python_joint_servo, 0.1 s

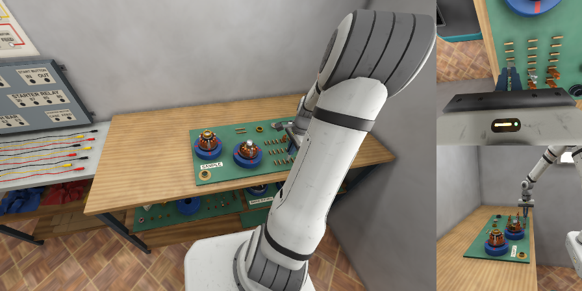R joints 33 21 119 0 40 -123, 434 -248 97, 0 0 -100, 100 -1 0, 7. Torso joints 451. Base. Camera 2 136 680, 66 -11 -74, -17 -99 0
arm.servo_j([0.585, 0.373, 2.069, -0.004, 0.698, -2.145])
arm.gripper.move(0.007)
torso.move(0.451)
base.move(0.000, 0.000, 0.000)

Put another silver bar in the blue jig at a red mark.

arm.servo_j([0.554, 0.284, 2.037, -0.004, 0.819, -1.927])
arm.gripper.move(0.000)
